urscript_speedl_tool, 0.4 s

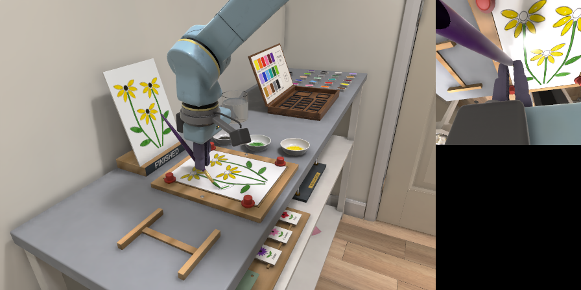R -45 285 518, -6 100 5, 51 -1 86, 7. Camera 355, -2 44 90, 100 5 0

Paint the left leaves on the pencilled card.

speedl(in_tool([0.001, 0.025, 0.000, 0.00, 0.00, 0.00]), a=5)
rq_move(255)
